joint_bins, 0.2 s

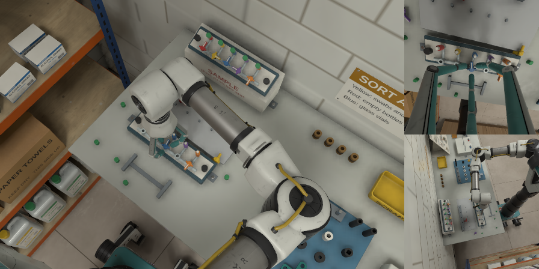R joints 76 23 -88 97 -104 89 7, 441 26 58, 0 0 -100, -39 -92 0, 26, tips 0 -20 200, 17 9 200, -17 9 200. Torso joints 489. Base. Camera 191 -249 1006, 32 20 -92, 54 -84 0

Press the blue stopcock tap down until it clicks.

127 129 129 128 128 125 127 10 128 132 127 124 125 127 132 126 127 128 128 128 128
